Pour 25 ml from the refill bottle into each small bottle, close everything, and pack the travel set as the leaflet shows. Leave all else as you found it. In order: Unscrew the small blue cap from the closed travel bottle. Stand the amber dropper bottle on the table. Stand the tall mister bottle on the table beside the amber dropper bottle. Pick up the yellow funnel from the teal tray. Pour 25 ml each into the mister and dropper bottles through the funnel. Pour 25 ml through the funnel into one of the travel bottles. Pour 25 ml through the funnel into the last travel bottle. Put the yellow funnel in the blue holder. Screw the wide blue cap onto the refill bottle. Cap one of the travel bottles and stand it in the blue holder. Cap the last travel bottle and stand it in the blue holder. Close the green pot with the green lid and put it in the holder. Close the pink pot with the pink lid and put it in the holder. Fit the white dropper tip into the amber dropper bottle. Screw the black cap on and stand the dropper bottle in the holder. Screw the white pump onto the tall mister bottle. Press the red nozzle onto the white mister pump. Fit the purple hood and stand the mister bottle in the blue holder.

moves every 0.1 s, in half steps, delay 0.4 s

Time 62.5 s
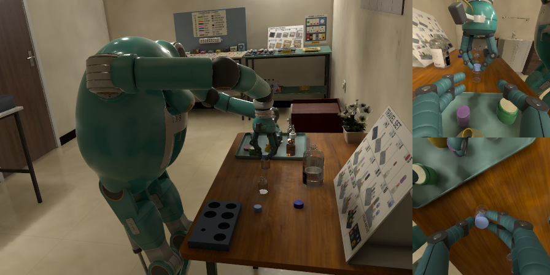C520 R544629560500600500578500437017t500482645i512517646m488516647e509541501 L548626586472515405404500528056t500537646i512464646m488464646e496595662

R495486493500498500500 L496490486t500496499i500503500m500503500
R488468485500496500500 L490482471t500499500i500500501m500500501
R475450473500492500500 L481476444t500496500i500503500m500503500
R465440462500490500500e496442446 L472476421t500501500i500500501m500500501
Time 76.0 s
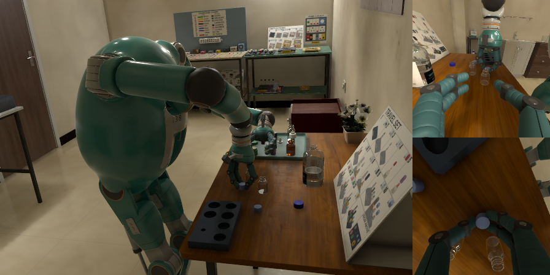C520 R520638517500600501431499572013t500485644i512516646m488514646e496541457 L538623559472515405404500529044t500531645i512470647m488470647e494601656

hold
R500502500500500500500t500513494i500487495m500490496 L507498505505500493500t500499500i500501500m500501500
R500500500500502500500t500501500i500499500m500499500 L515494510512502486500
Rt500499500i500501500m500501500 L528488519523506477500
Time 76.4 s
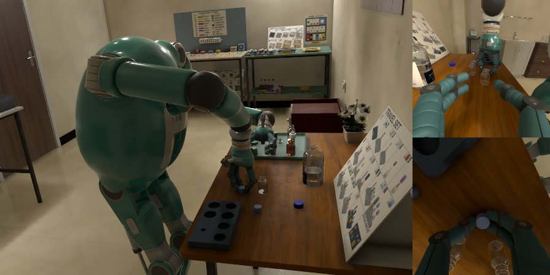C520 R520640517500600501433499575013t500485644i512516646m488514646e496543457 L538623559472515405404500529044t500531645i512470647m488470647e494601656

R502502500500498500500t500498500i500502500m500502500 L537488526532508468500
Rt500497500i500503500m500503500 L542486529536510461500
R500502500t500491500i500508500m500508500 L542486531538512461500
Rt500480500i500519500m500519500 L542486531540516463500
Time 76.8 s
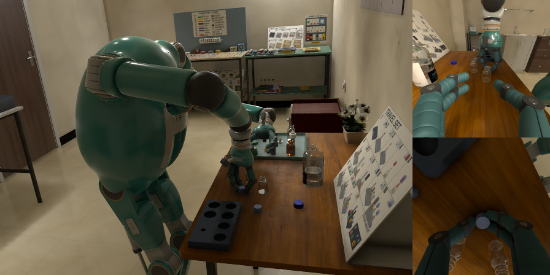C520 R520640517500600500434500575015t500484645i512517646m488516646e496543457 L540622561472523407405505530042t500530645i512471647m488471647e496599657

R500500500502500500500t500472500i500527500m500527500 L544488529542518465500
R500494500506508499500t500474499i500526499m500526499 L544492529542520465500
R500486498510518499500t500488500i500520499m500519499 L542494529542522467500
R502476496518536498500t500501501i500502500m500502500 L540496529543524469500
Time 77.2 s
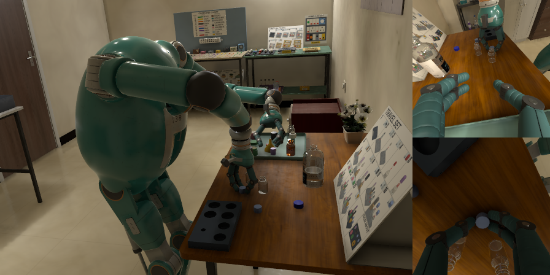C520 R520640517500600500433500575025t500479645i512521646m488520646e496543457 L549620568476555420412521542042t500530645i512471647m488471647e506587663

R503472496528552497500t500506501i500493501m500494501 L542498529543524471500
R503474494536564500500i500490501m500492501e446502436 L542500527545526474500
R503474494541570503500t500503500 L542502527546528476500
R503474494543570509500 L539506526544528481500
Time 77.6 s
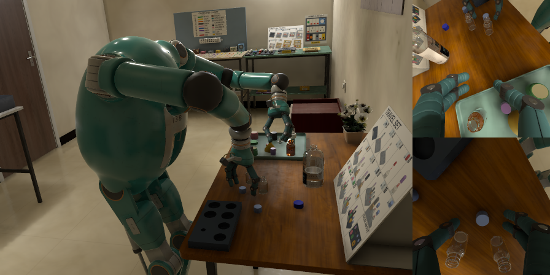C520 R520638517501600504439497579076t500453644i512547646m488546646e495543454 L558620574482580442424526560042t500530645i512471647m488471647e517575662

R503476494546568513500 L535506524540524483500
R503476494546566517500m500499500 L526504519531518488500
R503478494549564522500 L518502512521512491500
R503478496551560526500 L509502505512506497500
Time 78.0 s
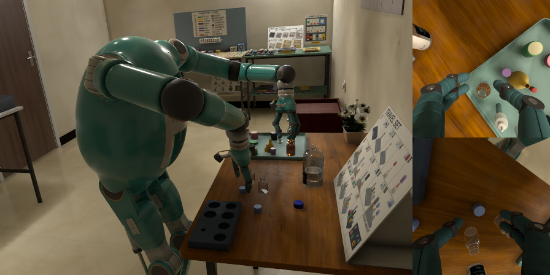C520 R521631517509595531486470595064t500459645i512540647m488540647e484543441 L568621582493597479446514583042t500530645i512471647m488471647e527567655

R503476496552556530500
R503476494553552536500
R503478494555550540500
R503480496555546542500
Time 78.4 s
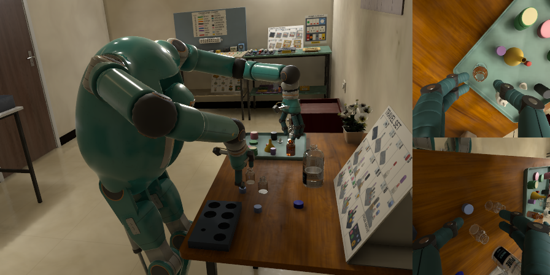C520 R522626516518581556537441572063t500460645i512539647m488539647e469548431 L574621586500600500457500590042t500530645i512471647m488471647e532563649

R504478498556542544500
R504478498558536547500
R506478497560530549500e453570512
R504478500558526549500e452582522
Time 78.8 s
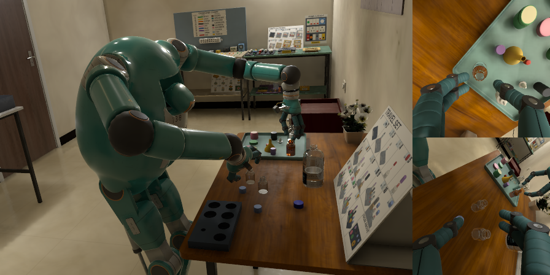C520 R523620515525559577575438524062t500460645i512539647m488539647e457555426 L574621586500600500457500590042t500530645i512471647m488471647e533563648

R504480498552520546500e453584530
R502486498541514535500e465568528
R502492500527508523500e479544523
R502496502514504512500e491522513
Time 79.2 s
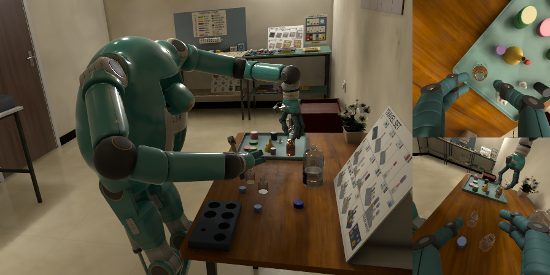C520 R524614514530533590593469480062t500460645i512539647m488539647e446568426 L574621586500600500457500590042t500530645i512471647m488471647e532563648

R500498500504500503500
hold
R500500500
L500500500
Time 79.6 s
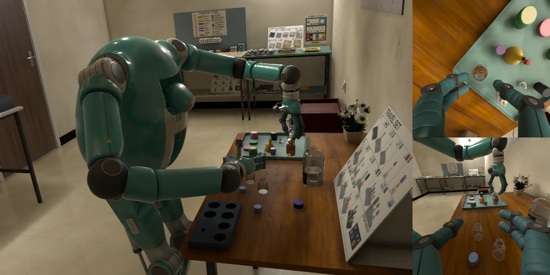C520 R525611514532516593595498468062t500460645i512539647m488539647e439582432 L574621586500600500457500590042t500530645i512471647m488471647e532563648

L498508498
L496522497
L496540498
L498550498
L498542498
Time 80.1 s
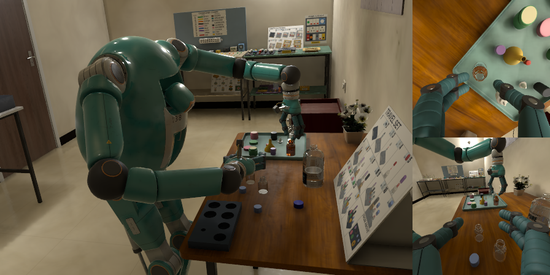C520 R525611514532515594595500468062t500460645i512539647m488539647e438583433 L574622586500600500457500590042t500530645i512471647m488471647e532563648

L500526500
R500500500 L500512502
hold
hold
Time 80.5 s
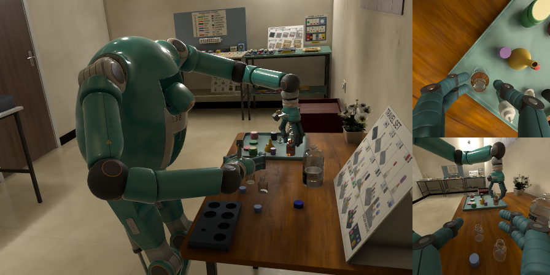C520 R525611514532515594595500468062t500460645i512539647m488539647e438583433 L573630585499600500457500590042t500530645i512471647m488471647e531567647

hold
L500500500500502498500t500496500i500506500m500505500
hold
L500500500t500496500i500506500m500505500
Lt500496500i500506500m500505500
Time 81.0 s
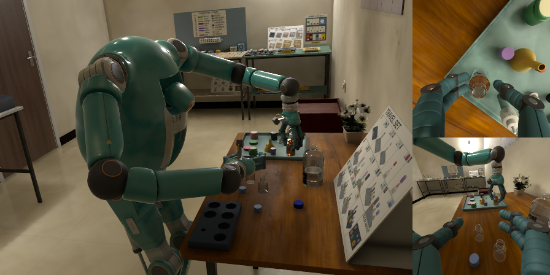C520 R525611514532515594595500468062t500460645i512539647m488539647e438583433 L573633585500600500457500590042t500530645i512471647m488471647e531569647

Lt500496500i500506500m500505500
Lt500496500i500506500m500505500
Lt500501500i500501499m500502500
Lt500495499i500505498m500503499
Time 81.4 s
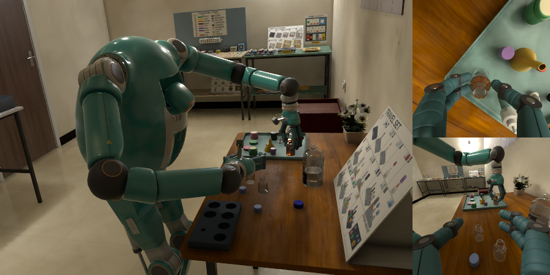C520 R525611514532515594595500468062t500460645i512539647m488539647e438583433 L573633585500600500458500591033t500526645i512477647m488476647e531569647

L500500500t500490497i500508497m500506498
L500500500500498500500t500485495i500511497m500509497
hold
Li500511497m500510497
L500498500
